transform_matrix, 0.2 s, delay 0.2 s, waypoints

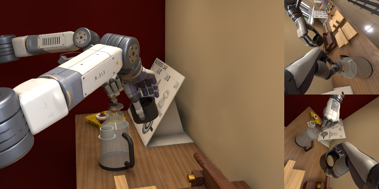R 555 -409 257, 29 -11 -95, 71 70 13, 63, tips 15 9 124, 21 87 125, 5 87 125, -12 80 122, -28 82 109. L 601 -220 225, 33 -11 -94, 33 95 0, 4, tips 15 -31 124, 16 -55 126, 7 -45 63, -10 -42 56, -22 -41 51. Base. Camera 12 -1028 541, 63 72 -29, 75 -66 -2
right matrix: -0.648 0.705 0.288 0.555 0.710 0.696 -0.107 -0.409 -0.276 0.135 -0.952 0.257; gripper: 0.063; thumb: 0.015 0.009 0.124; index: 0.021 0.087 0.125; middle: 0.005 0.087 0.125; ring: -0.012 0.080 0.122; little: -0.028 0.082 0.109
left matrix: -0.884 0.326 0.335 0.601 0.306 0.945 -0.112 -0.220 -0.353 0.004 -0.936 0.225; gripper: 0.004; thumb: 0.015 -0.031 0.124; index: 0.016 -0.055 0.126; middle: 0.007 -0.045 0.063; ring: -0.010 -0.042 0.056; little: -0.022 -0.041 0.051
base: 0.000 0.000 0.000

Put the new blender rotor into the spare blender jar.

right matrix: -0.649 0.704 0.287 0.555 0.709 0.697 -0.108 -0.409 -0.276 0.133 -0.952 0.257; gripper: 0.048; thumb: 0.018 0.051 0.114; index: 0.020 0.063 0.123; middle: 0.006 0.071 0.123; ring: -0.011 0.076 0.121
left matrix: -0.883 0.327 0.336 0.601 0.307 0.945 -0.113 -0.220 -0.354 0.003 -0.935 0.206; gripper: 0.000; thumb: 0.017 -0.045 0.120; index: 0.018 -0.041 0.120; middle: 0.007 -0.044 0.064; ring: -0.010 -0.041 0.057; little: -0.021 -0.041 0.051
